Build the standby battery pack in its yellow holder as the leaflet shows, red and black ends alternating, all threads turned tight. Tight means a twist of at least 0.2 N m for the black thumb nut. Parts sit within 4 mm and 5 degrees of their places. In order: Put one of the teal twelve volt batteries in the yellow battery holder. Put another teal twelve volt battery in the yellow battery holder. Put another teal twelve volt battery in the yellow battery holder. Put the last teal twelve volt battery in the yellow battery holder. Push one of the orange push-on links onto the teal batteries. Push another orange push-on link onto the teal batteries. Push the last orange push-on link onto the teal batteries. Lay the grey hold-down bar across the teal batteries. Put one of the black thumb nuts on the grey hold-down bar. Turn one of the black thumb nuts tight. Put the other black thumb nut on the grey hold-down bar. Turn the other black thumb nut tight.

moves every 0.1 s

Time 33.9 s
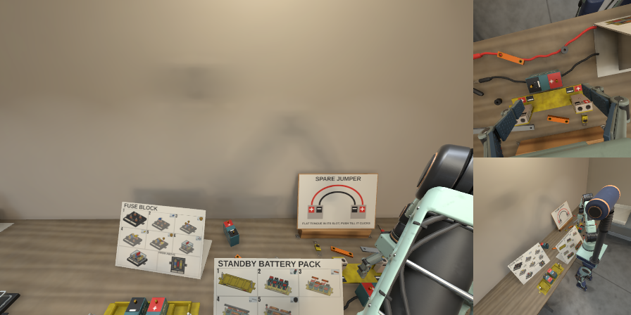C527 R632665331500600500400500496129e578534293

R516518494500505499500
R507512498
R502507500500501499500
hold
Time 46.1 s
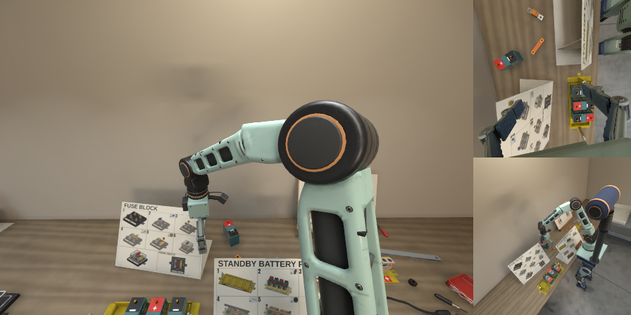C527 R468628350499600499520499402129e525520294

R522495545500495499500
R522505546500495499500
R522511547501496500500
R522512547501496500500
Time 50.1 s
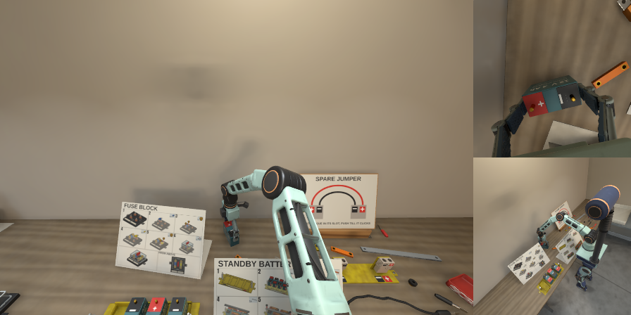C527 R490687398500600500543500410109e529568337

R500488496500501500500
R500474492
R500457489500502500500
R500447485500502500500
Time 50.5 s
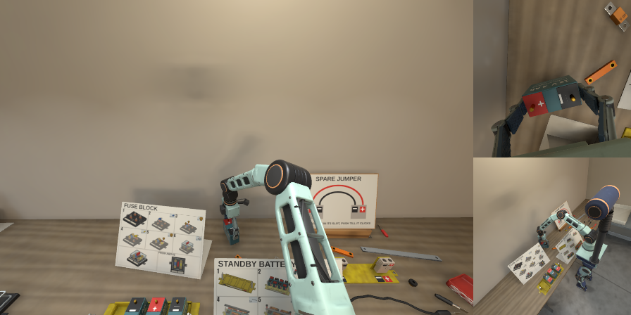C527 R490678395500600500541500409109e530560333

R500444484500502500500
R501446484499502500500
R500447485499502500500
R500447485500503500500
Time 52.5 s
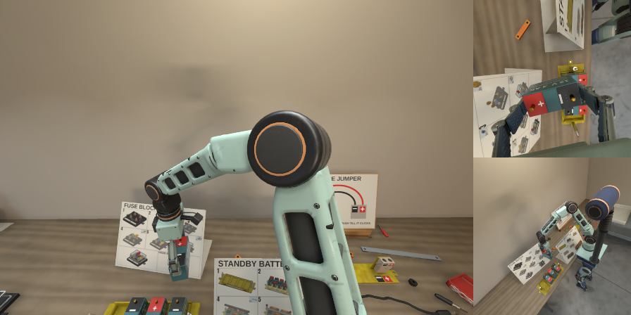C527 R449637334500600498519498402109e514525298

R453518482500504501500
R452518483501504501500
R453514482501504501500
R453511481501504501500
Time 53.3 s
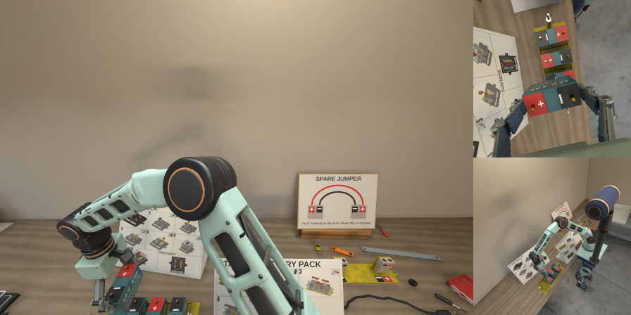C527 R404649315501600500505500400109e482542300

R463510479500503501500
R472517484500503501500
R485517491
R494511495
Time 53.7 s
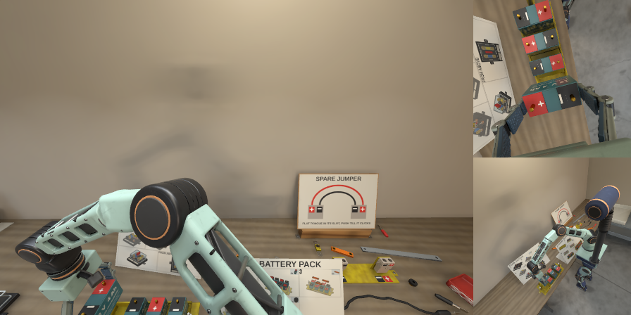C527 R391656308501600501501501400109e471550297

R498506499499500501500
R499502500
hold
hold
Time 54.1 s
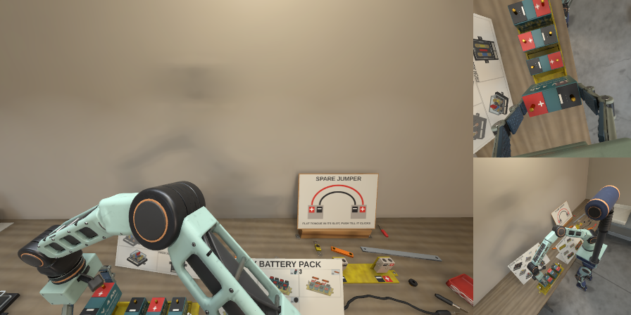C527 R390659307500600500501500400109e470552298

hold
hold
hold
R499511501500500501500
R498526502
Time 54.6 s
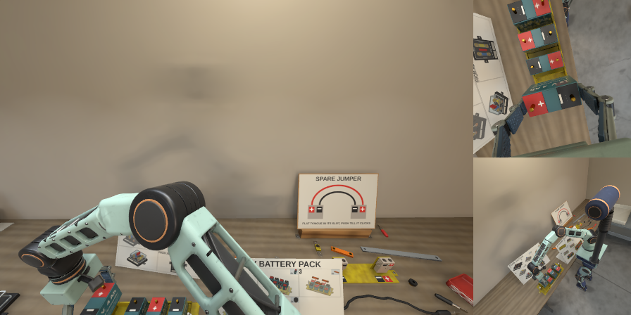C527 R390661308499600500501500400109e469553298

R499539502499500501500
R498543501
R500535500
R500524500
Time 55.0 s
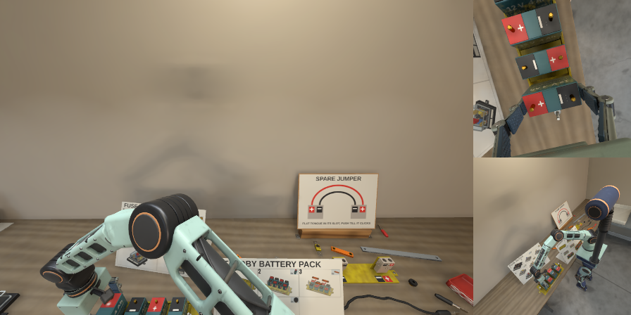C527 R389677308499600499501499400109e465562300

R500515500
R501511500
R500507500
R500503500
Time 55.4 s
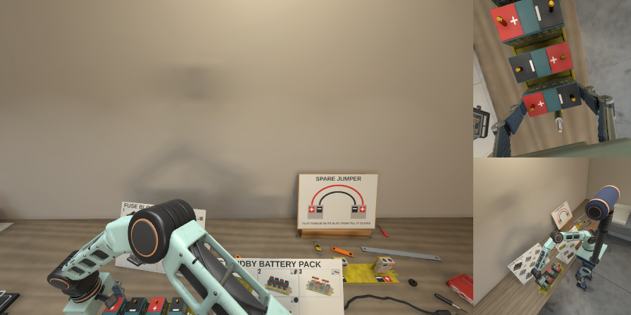C527 R390685308499600499501499400109e463566301

R500500500
hold
hold
R500500500500500500520
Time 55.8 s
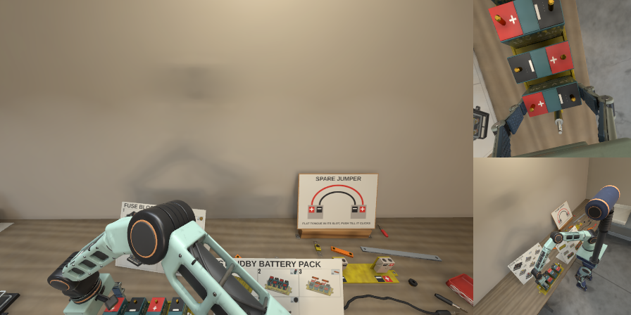C527 R390686308499600499501499400109e463566301

hold
hold
hold
hold
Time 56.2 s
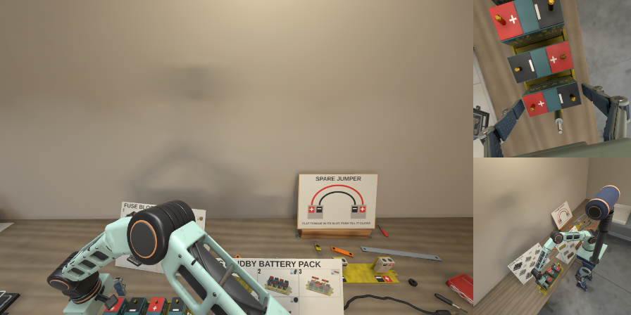C527 R389686308499600499501499400129e463566300

hold
R502493500e505496504
R505481501500501500500
R512468504
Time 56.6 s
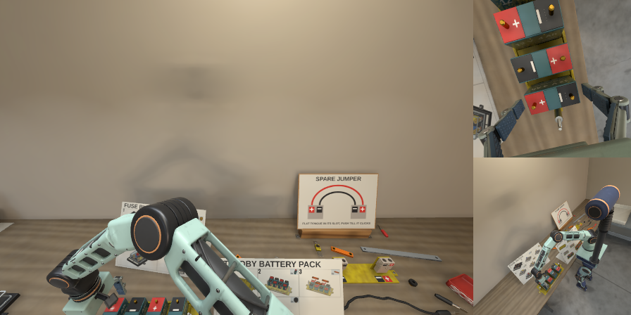C527 R390682308499600499501499400129e465564301

R520459507500501500500
R528459511500502500460
R537468515500502499460
R544481519499502499460
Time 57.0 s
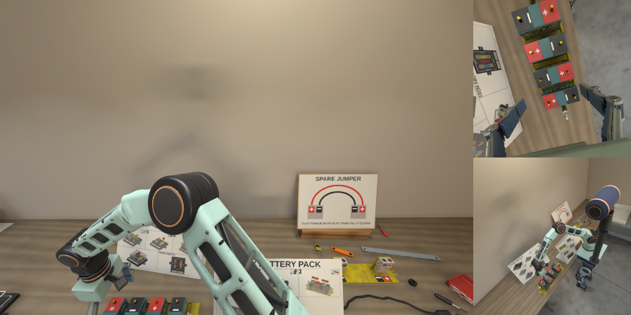C527 R402665313498600500498500400116e477548302

R549490522499502499460
R551495524499503499460
R549498522499503499460
R550498523500503499469
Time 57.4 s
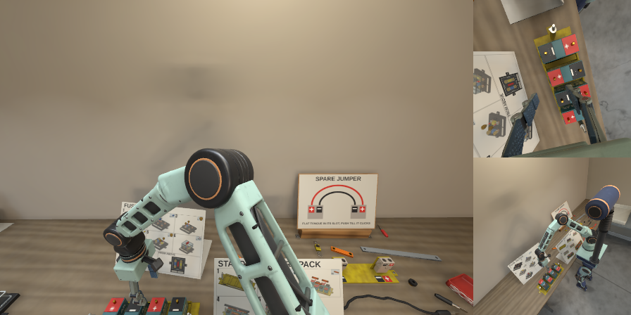C527 R424662323498600499494499400060e492538305

R550498524500502499500
R549498523500502499500
R550498523500503499500
R549497522
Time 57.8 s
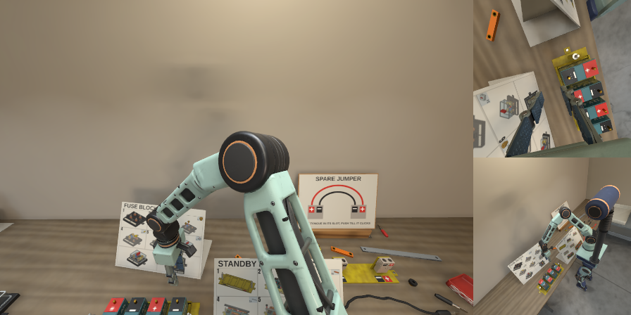C527 R443661332498600500491499400043e506532306

R550497523500502499500
R550498523499503499500
R549498523500503499500
R550499521500503499500
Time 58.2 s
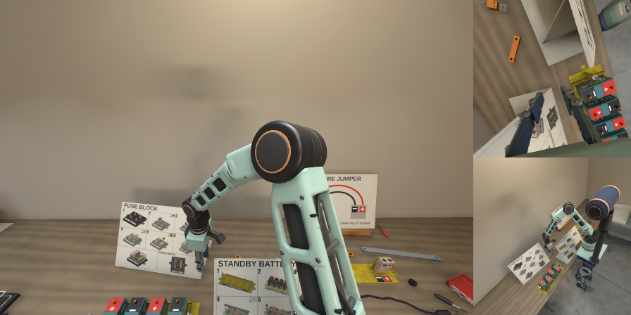C527 R465660342498600499487499401043e519528306

R551501518e529496499
R553504515501502500500e528497498
R553506512502503500500e525496496
R553507509502503499500
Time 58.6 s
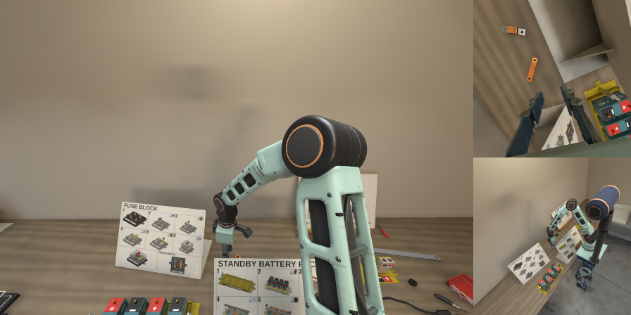C527 R488661349498600500484500401043e532526305

R554507507501503499500
R554506508501503499500
R553505508
R554503509500502499500
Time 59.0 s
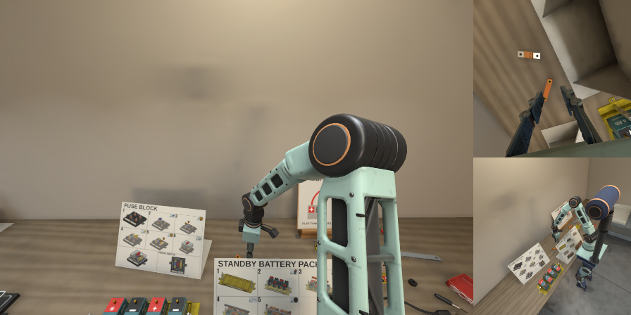C527 R515664354499600502479502402043e542526303

R554502510500503500500
R552500511500503500500
R552500512500502499500
R553500512500502499500
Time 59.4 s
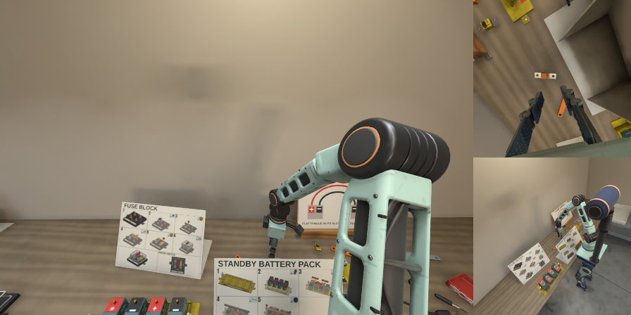C527 R539665358499600502476501403043e554528301

R554500512499503499500
R553500511
R553500511500502500500
R554499511500503500500
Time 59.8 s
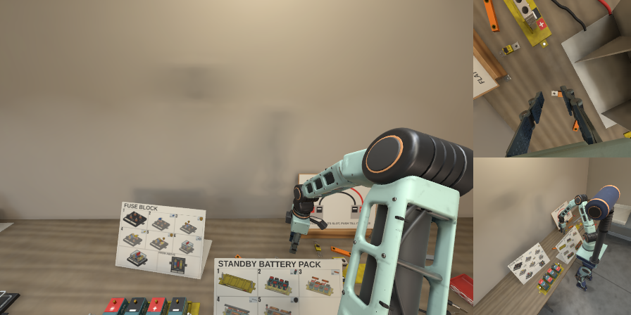C527 R563665363499600501472500404043e565532301

R553500511500503499500
R554500512500502499500
R552500512500502500500
R553500512500503499500
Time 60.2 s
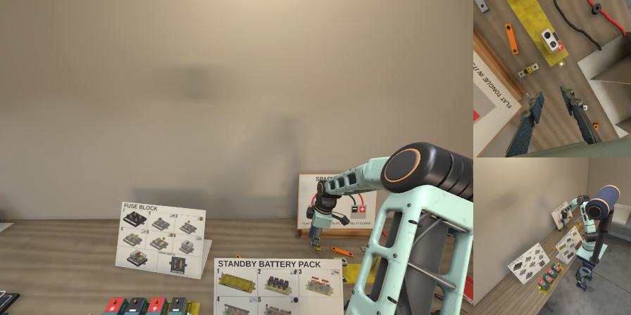C527 R587665368499600500469499405043e576538301

R554500511500503499500
R554500511
R555501512500502499500
R551506512501503499500
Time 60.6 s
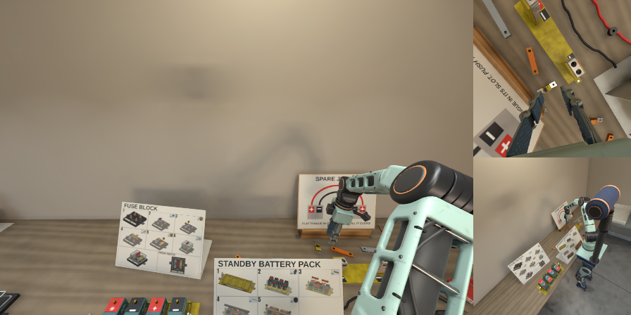C527 R610665373499600499465499406043e585548303

R550514511501503499500e523534507
R542524508500502499500
R531533505501502499500
R519532504501502499500
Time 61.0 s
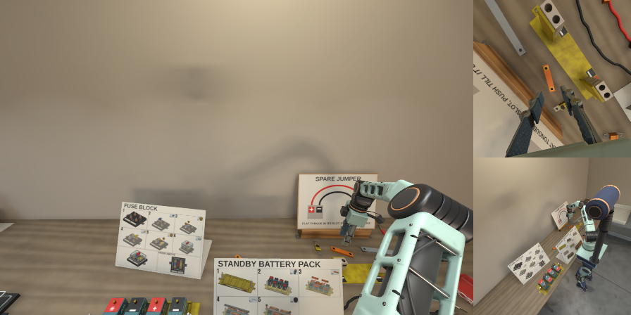C527 R629675376499600499462499408043e594564307

R510522502
R504512501
R501507500
R500503500
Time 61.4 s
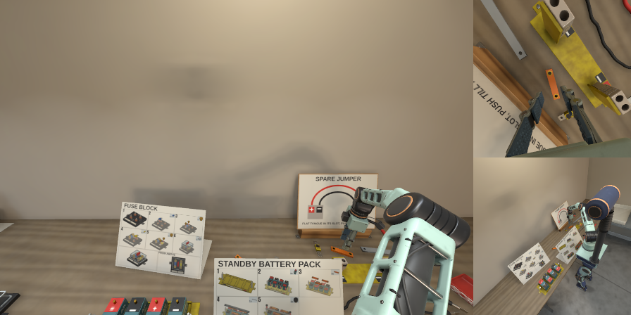C527 R632682377500600500461500408043e595570309

R500501500
hold
R500500500
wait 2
R501512498
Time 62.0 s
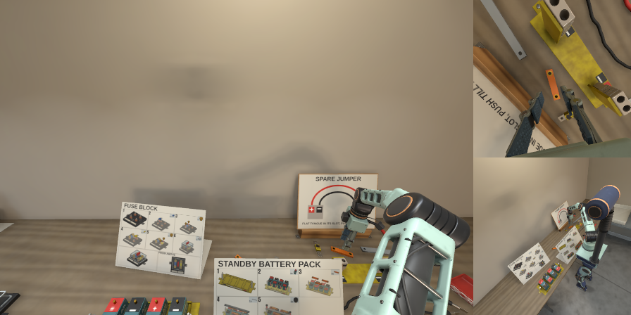C527 R632682377500600500461500408043e595570309

R501524496
R501528497
R501525498
R500519499
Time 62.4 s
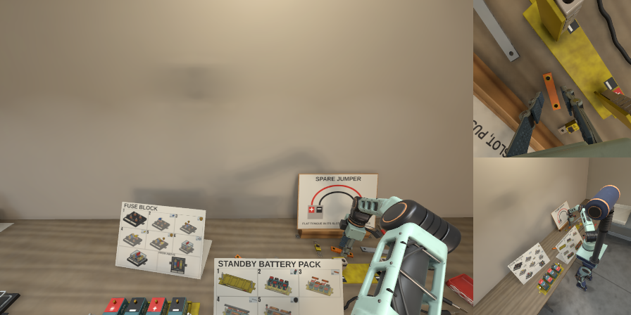C527 R632694375500600500461499408043e597576310

R500512500
R500507501
R500504501
R500502500
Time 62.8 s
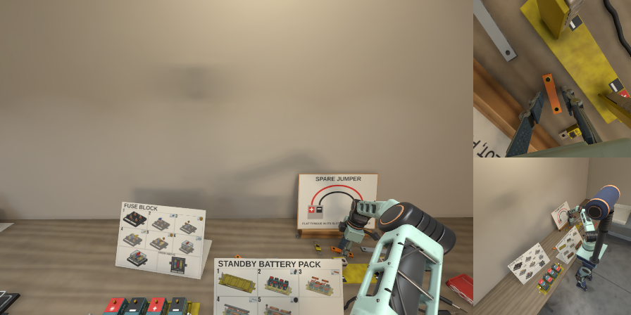C527 R633697376500600500461500408043e597579311

hold
R500500499500500500465
R500500500
hold
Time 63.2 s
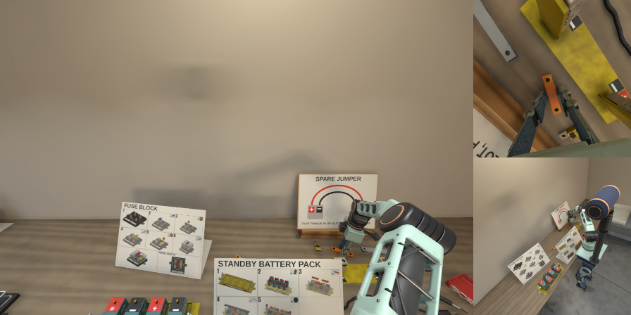C527 R633697375500600500461500408025e597579311

hold
hold
hold
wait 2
R496488498
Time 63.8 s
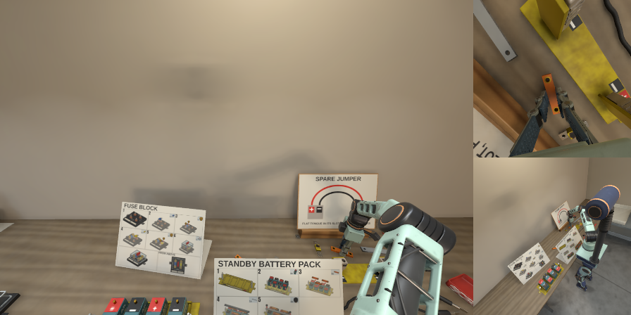C527 R633697375500600500461500408019e597579311

R492474497500499500500
R489459497500498500500
R486453495500497501500
R482450494500497501500
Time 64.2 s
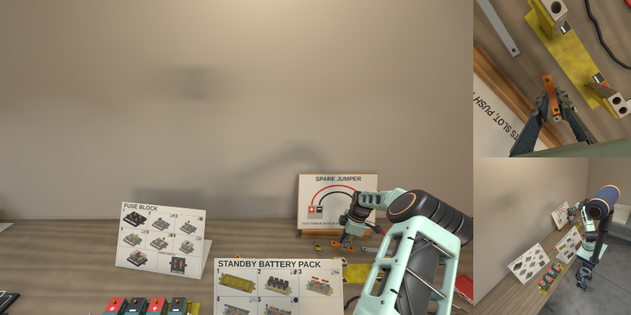C527 R628681374500600501464501407019e594565307

R477452493499497500500
R467462491499497500500
R457475489499497501500
R450486488499497501500
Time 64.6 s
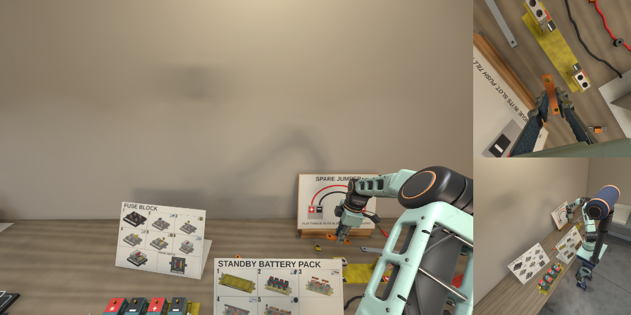C527 R614665370501600501468501405019e586547300

R448495488
R447500487499498501500
R449501487e482483495
R448501487500498501500e481484496
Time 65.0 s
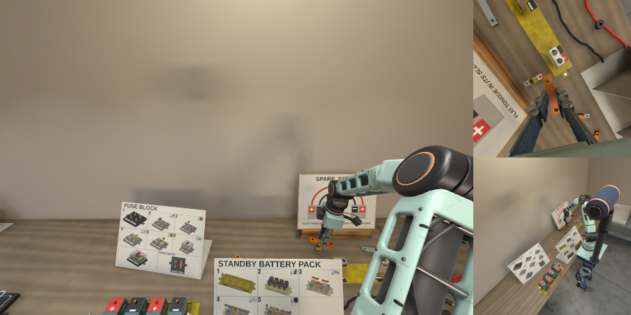C527 R591664364500600500470500404019e577537298

R447500488500498500500e478484498
R448499489499498500500
R447498490499497501500
R448498491
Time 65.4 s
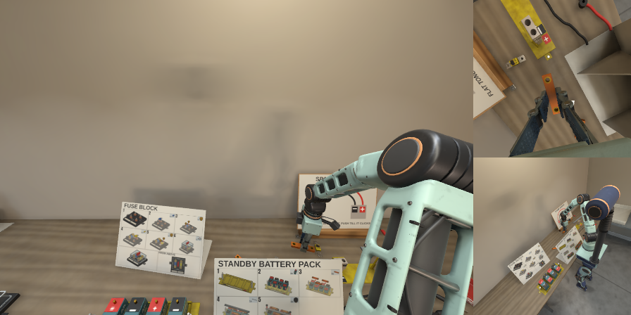C527 R571663360501600500473500404019e566530298

R447498491500498501500
R447497491500497500500
R446496492499497500500
R446496493499497501500
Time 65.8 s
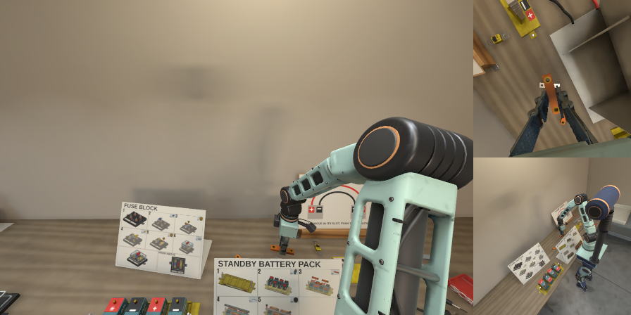C527 R544662356500600500478500403019e555526298

R448496494499497501500
R447495494500497500500
R447495494500497500500
R447496493499497501500
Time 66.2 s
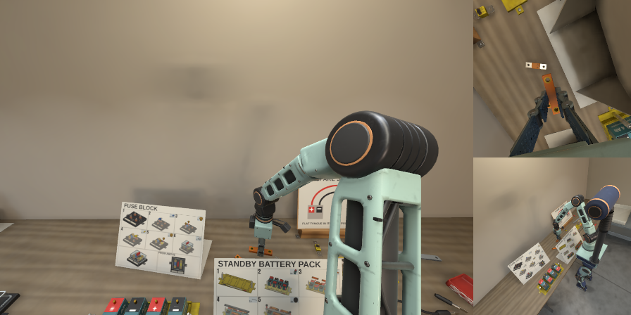C527 R523660354501600500482500402019e544524300

R448496492499497501500
R448497491500497501500
R448497488500497501500
R448498485500497500500
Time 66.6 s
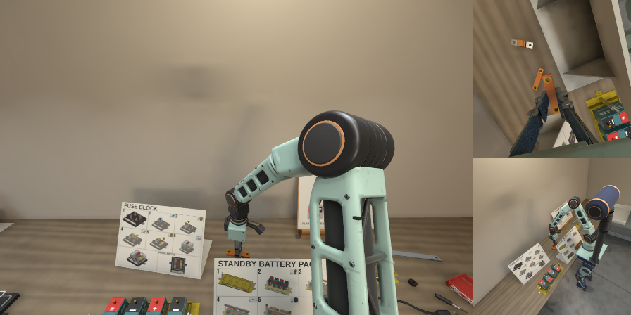C527 R497658349500600499486499401019e534525302

R451499484500497500500
R451500481500497501500
R451501478500497501500
R453502476500497501500
